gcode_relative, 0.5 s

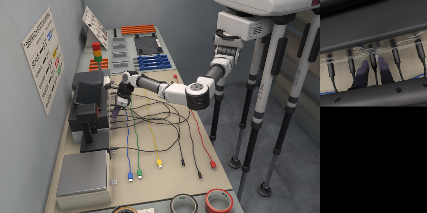R 784 -178 870, 42 -15 -89, -34 -94 0, 23. Base. Camera 1073 865 1649, -38 -72 -57, -88 48 -2

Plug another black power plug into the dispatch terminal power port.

G91 G1 X-36.6 Y36.1 Z33.0 A0.1 B0.2 C5.5 S23.0
